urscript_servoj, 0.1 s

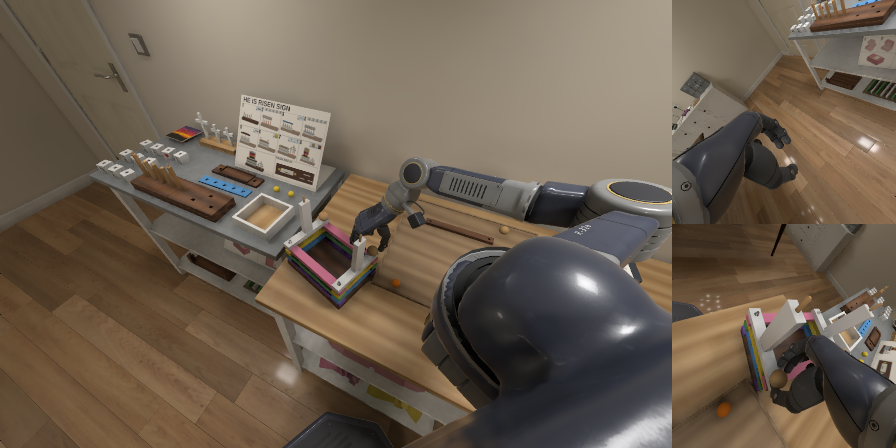R joints 87 88 -102 96 113 -62 -55, 390 -361 120, -13 -9 -99, 55 82 -14, 32, tips 15 24 124, 23 72 126, 6 69 125, -10 40 66, -21 39 59. L joints 87 56 -49 118 58 -102 13, 388 409 251, 0 0 -100, -99 -17 0, 32, tips 15 -23 124, 23 -70 125, 7 -70 125, -10 -40 66, -22 -39 59. Torso joints 608. Base. Head -34 46. Camera 101 -47 650, 57 -39 -72, -56 -83 0
servoj([1.5189, 1.5432, -1.7878, 1.6722, 1.9681, -1.0738, -0.9563]) # right
rq_move(170) # right
set_thumb([0.015, 0.024, 0.124]) # right
set_index([0.023, 0.072, 0.126]) # right
set_middle([0.006, 0.069, 0.125]) # right
set_ring([-0.010, 0.040, 0.066]) # right
set_little([-0.021, 0.039, 0.059]) # right
servoj([1.5176, 0.9850, -0.8540, 2.0536, 1.0160, -1.7784, 0.2196]) # left
rq_move(171) # left
set_thumb([0.015, -0.023, 0.124]) # left
set_index([0.023, -0.070, 0.125]) # left
set_middle([0.007, -0.070, 0.125]) # left
set_ring([-0.010, -0.040, 0.066]) # left
set_little([-0.022, -0.039, 0.059]) # left
set_torso([0.608])
set_base([0.000, 0.000, 0.0000])
set_head([-0.6001, 0.8043])

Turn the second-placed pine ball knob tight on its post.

servoj([1.5182, 1.5474, -1.7911, 1.6768, 1.9646, -1.0764, -0.9528]) # right
rq_move(179) # right
set_thumb([0.015, 0.025, 0.124]) # right
set_index([0.023, 0.066, 0.125]) # right
set_ring([-0.010, 0.041, 0.065]) # right
servoj([1.5186, 0.9845, -0.8536, 2.0549, 1.0162, -1.7791, 0.2196]) # left
rq_move(169) # left
set_middle([0.006, -0.071, 0.125]) # left
set_little([-0.021, -0.039, 0.058]) # left
set_base([0.000, 0.000, 0.0001])
